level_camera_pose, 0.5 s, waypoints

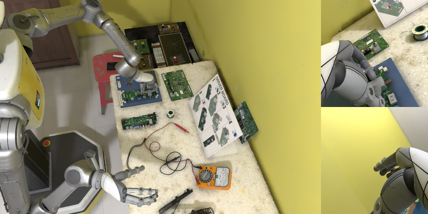R -20 886 289, 93 18 31, 35 -36 -86, 104, tips 9 -10 133, 25 112 135, 7 113 135, -11 113 131. L -30 1241 903, 7 99 -9, -97 4 -24, 5, tips 17 -36 122, 19 -67 123, 7 -48 71, -11 -45 64. Base. Camera 1279, 2 84 54, 100 -3 0
R495721322593518531535464414104t500500500i500500500m500500500r500500500 L492810476507599491403504476005t500500500i500500500m500500500r500500500 B500500500

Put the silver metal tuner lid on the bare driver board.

L492811476507599491403504476000t500496499i500503499
